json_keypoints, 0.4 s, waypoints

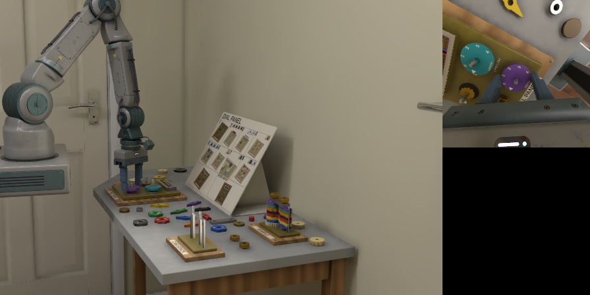R 368 66 52, 0 -1 -100, -79 -62 1, 53. Base. Camera 123 -1797 513, 28 94 -18, 96 -28 1
{"arm": {"points": [368.5, 66.5, 172.2, 396.7, 88.2, 52.0, 339.6, 43.2, 52.4]}, "base": [0.0, 0.0, 0.000]}

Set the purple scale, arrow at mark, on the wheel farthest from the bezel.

{"arm": {"points": [368.3, 66.5, 168.0, 392.8, 85.3, 47.8, 343.5, 46.4, 48.1]}, "base": [0.2, 0.0, 0.000]}
